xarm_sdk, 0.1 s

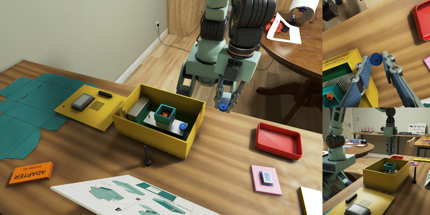R 441 97 127, 1 -1 -100, 23 97 -1, 25. Base. Camera 905 56 545, -66 -25 -71, -32 95 -4
arm.set_servo_cartesian([440.7, 97.4, 127.2, -179.5, 0.5, 166.4])
arm.set_gripper_position(157)
base.move(0.0, 0.0, 0.0)

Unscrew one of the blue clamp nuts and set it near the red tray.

arm.set_servo_cartesian([435.7, 124.6, 79.9, -180.2, 0.2, 144.7])
arm.set_gripper_position(0)
base.move(-0.1, 0.0, 0.0)
